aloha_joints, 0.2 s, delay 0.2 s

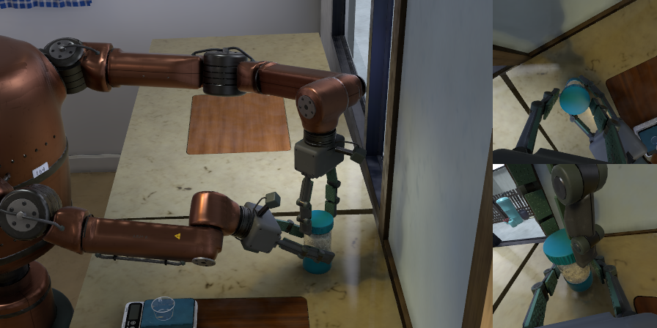R joints 73 -17 -25 22 -120 30 -40, 692 411 54, 42 75 -50, 87 -49 0, 68. L joints 74 57 -48 49 -104 101 -172, 693 411 130, 0 0 -100, 5 -100 0, 73. Torso joints 432. Camera 1490 -545 983, -63 59 -50, 70 71 -3
[1.284, 0.988, -0.830, 0.854, -1.814, 1.758, -3.002, 0.53, 1.283, -0.300, -0.430, 0.381, -2.094, 0.530, -0.703, 0.49, 0.432]

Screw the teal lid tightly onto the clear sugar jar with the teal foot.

[1.295, 1.007, -0.822, 0.890, -1.812, 1.770, -2.939, 0.65, 1.220, -0.241, -0.490, 0.549, -2.144, 0.598, -0.590, 0.64, 0.432]
